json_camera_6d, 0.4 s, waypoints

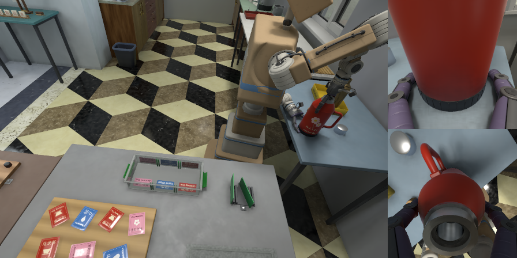R 671 -115 1016, -4 70 71, -80 40 -45, 99, tips 0 -59 146, 0 56 147. L 660 -3 1136, 34 79 -50, -93 21 -29, 124, tips 0 71 146, 0 -70 147. Base. Camera 1552, 6 -71 -71
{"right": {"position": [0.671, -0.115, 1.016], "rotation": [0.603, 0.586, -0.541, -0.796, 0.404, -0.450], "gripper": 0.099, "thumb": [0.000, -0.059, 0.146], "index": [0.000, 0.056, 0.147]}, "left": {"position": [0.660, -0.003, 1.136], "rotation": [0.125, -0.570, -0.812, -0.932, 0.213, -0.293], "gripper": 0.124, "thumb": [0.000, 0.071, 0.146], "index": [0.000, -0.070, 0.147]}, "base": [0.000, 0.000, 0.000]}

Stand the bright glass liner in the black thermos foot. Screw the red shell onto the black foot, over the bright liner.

{"right": {"position": [0.670, -0.114, 1.016], "rotation": [0.601, 0.587, -0.543, -0.798, 0.402, -0.449], "gripper": 0.084, "thumb": [0.000, -0.017, 0.142], "index": [0.000, -0.004, 0.132]}, "left": {"position": [0.659, -0.003, 1.136], "rotation": [0.125, -0.569, -0.813, -0.932, 0.214, -0.293], "gripper": 0.099, "thumb": [0.000, 0.057, 0.146], "index": [0.000, -0.060, 0.147]}, "base": [0.000, 0.000, 0.000]}
